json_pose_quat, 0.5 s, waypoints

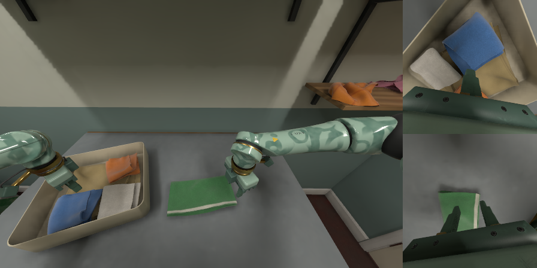R 403 -122 96, 1 0 -100, -92 -39 -1, 46. L 391 438 113, 1 0 -100, 56 83 0, 0. Base. Head 0 40. Camera 153 1 560, 77 0 -64, 0 -100 0
{"right": {"position": [0.403, -0.122, 0.096], "rotation": [0.004, -0.834, 0.551, -0.002], "gripper": 0.046}, "left": {"position": [0.391, 0.438, 0.113], "rotation": [0.006, 0.294, 0.956, 0.000], "gripper": 0.000}, "base": [0.000, 0.000, 0.000], "head": [0.001, 0.698]}

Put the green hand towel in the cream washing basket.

{"right": {"position": [0.412, -0.120, 0.093], "rotation": [0.018, -0.910, 0.414, -0.008]}, "left": {"position": [0.392, 0.364, 0.141], "rotation": [0.003, 0.228, 0.974, -0.005]}}
